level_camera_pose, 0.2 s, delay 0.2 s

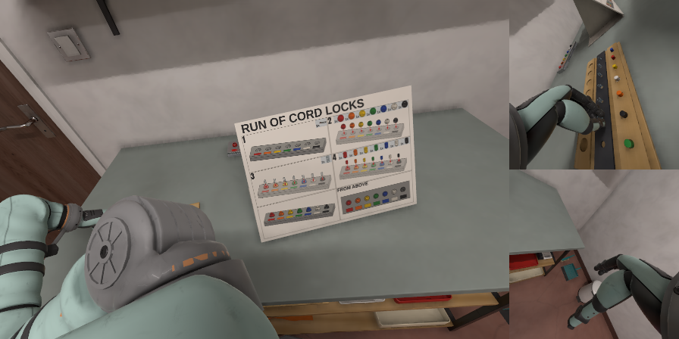R 408 239 -81, 0 100 0, 88 0 47, 81, tips 13 -10 103, 18 89 104, 3 90 105. L -433 492 319, 0 100 -1, -76 0 -65, 1, tips 13 -31 105, 20 -45 105, 5 -45 105. Base. Head 62 39. Camera 517, -9 68 73, 99 13 0
R602560230500600500588500547081t500500500i500500500m500500500 L392623330500600499424500435001t500500500i500500500m500500500 B500500500 E500500

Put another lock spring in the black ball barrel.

L392620330501600499424500435000t500498499i500502500m500502500
